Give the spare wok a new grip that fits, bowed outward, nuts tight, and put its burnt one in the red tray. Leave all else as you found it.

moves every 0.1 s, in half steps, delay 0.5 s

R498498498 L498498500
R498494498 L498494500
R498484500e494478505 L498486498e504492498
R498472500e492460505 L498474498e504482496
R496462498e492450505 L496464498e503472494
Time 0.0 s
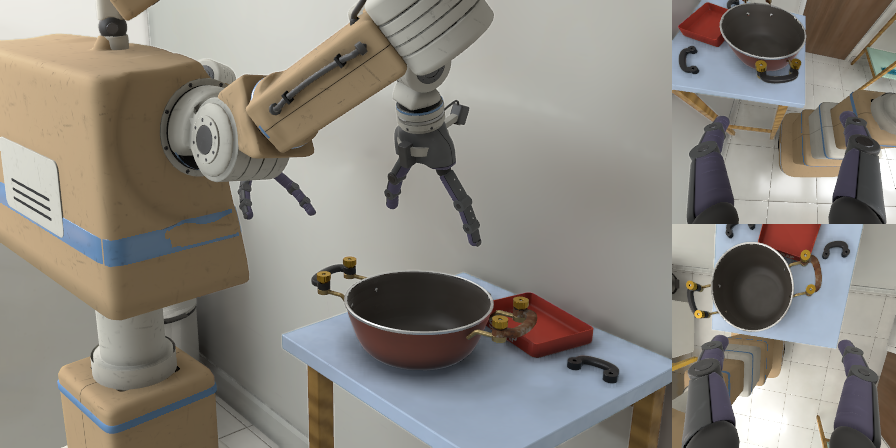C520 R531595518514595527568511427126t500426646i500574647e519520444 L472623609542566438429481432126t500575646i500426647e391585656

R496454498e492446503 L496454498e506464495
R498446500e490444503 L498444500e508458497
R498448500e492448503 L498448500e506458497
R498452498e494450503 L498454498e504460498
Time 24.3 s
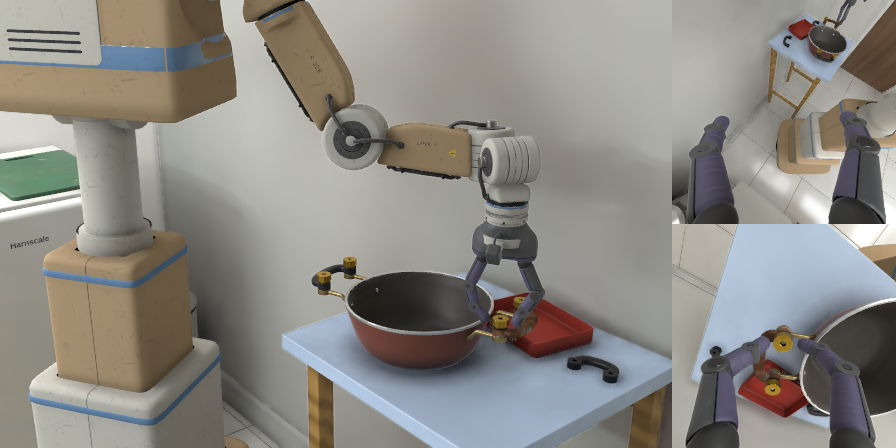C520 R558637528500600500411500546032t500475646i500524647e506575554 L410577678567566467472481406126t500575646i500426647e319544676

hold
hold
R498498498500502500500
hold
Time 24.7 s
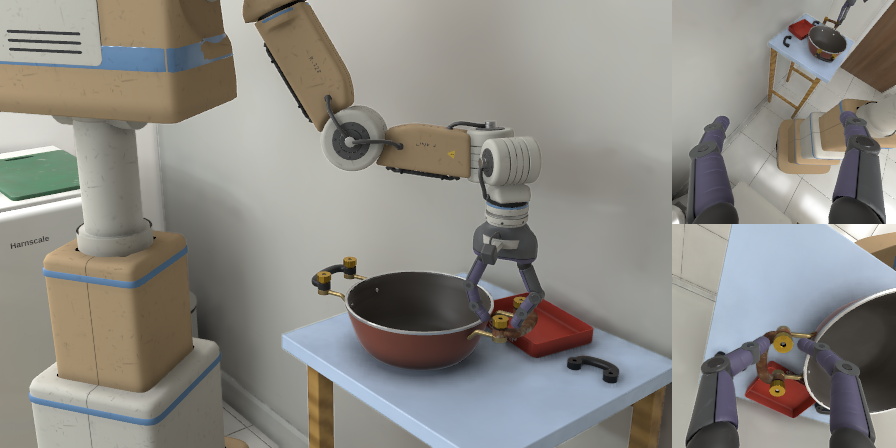C520 R558637528500600500413500549032t500475646i500524647e505576553 L410577678567566467472481406126t500575646i500426647e319544677

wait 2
R498498498t500504500i500495500
R498498498500498498500
Rt500504501i500495500
R498498498500498500500t500504501i500494500
Rt500505500i500495500
R498496498500492500500t500503500i500499500
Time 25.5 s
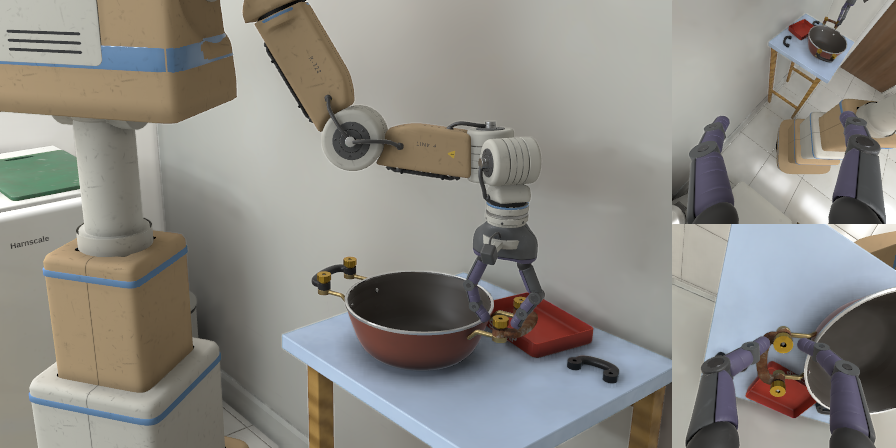C520 R558637527500600500414500550031t500475646i500524647e505576554 L410577678567566467472481406126t500575646i500426647e319544677

R498496498500454500500t500507497i500490496
R498498498500414500500t500513494i500480491
R498496498500398500500t500518492i500473487
R496496498500394500500
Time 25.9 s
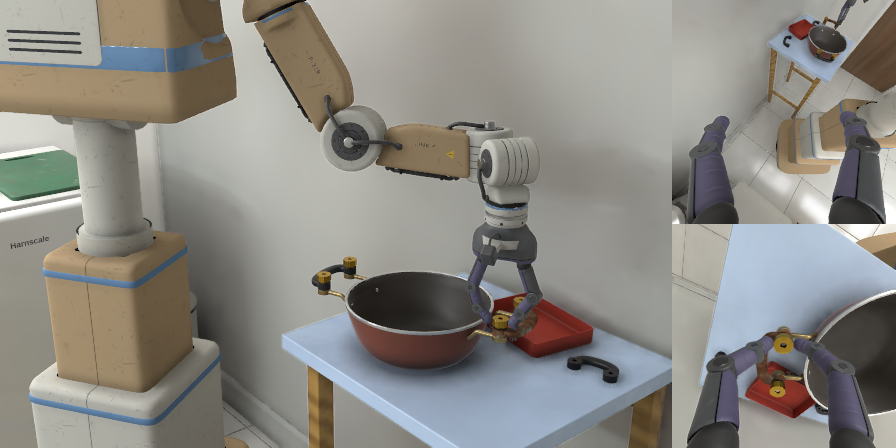C520 R558638527500600500413501549021t500480647i500518647e505576554 L410577678567566467472481406126t500575646i500426647e319544677

R498496498500394498500
R498496498500392498500
R498496498500394500500
R498496498500394500500
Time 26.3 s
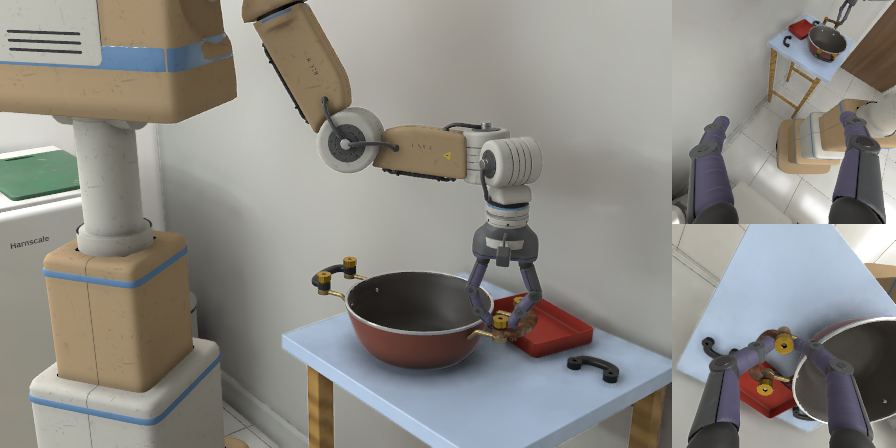C520 R558638527500600500400500508017t500483646i500517647e502577553 L410577678567566467472481406126t500575646i500426647e319544677

R498496498502394500500
R498496498502394500500
R498496500500392498500
R498496500500392498500
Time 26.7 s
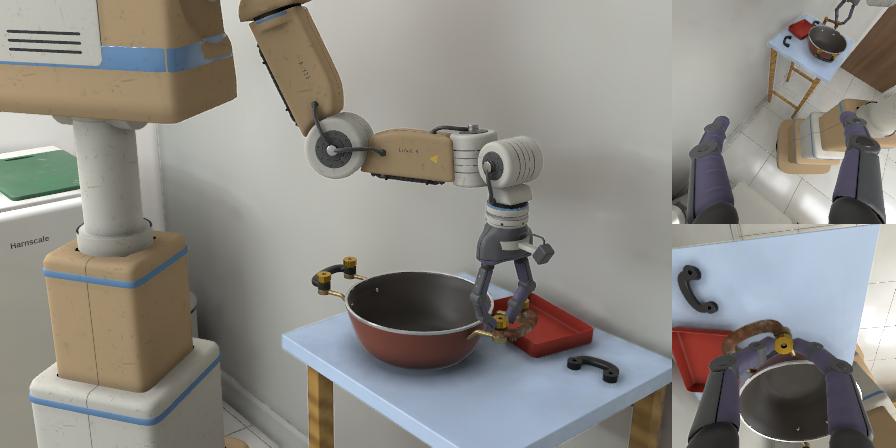C520 R558638527500600499425500434017t500483646i500516646e498579554 L410577678567566467472481406126t500575646i500426647e319544677

R496496498500392500500
R496496498500394500500
R498496498500396500500
R498496500500394500500
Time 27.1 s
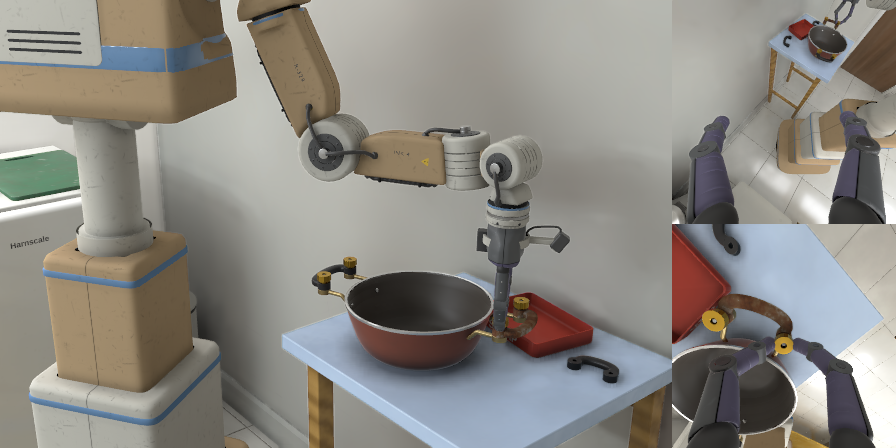C520 R558638527500600500494500400017t500483646i500516646e497580555 L410577678567566467472481406126t500575646i500426647e319544677

R498494500500392500500
R498496498502392500500
R498496498500394500500
R498494498500394500500
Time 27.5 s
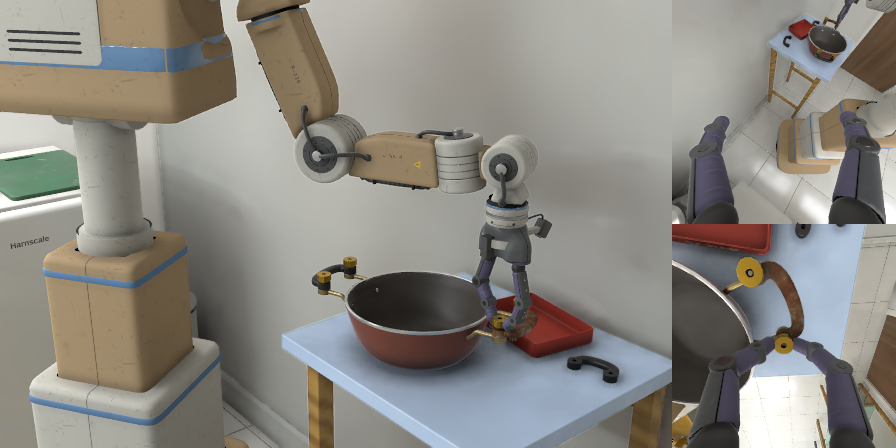C520 R558638527500600499568499427017t500483646i500516646e496580555 L410577678567566467472481406126t500575646i500426647e319544677

R498496498500394500500e517490490
R498496498500392500500
R498494498500394500500
R498494498500394502500
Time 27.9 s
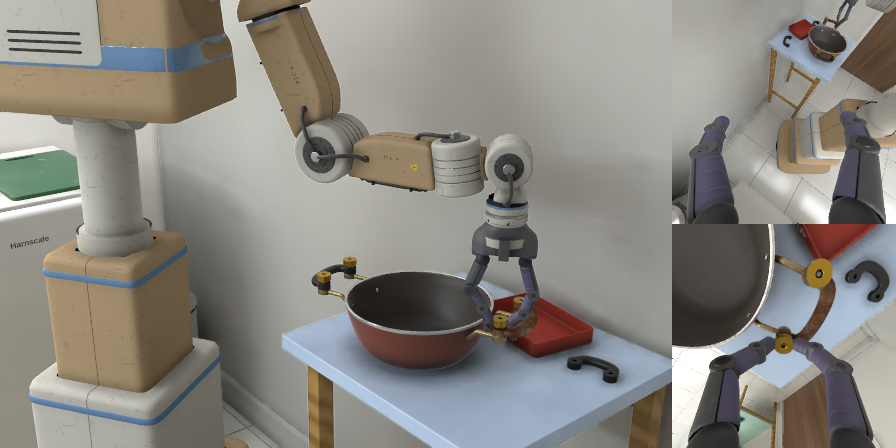C520 R558638527501600500600499498017t500483646i500516646e497580555 L410577678567566467472481406126t500575646i500426647e319544677

R498496498500394502500
R498496498500392500500
R498494498500392500500e513490487
R498494498500394500500e506496495
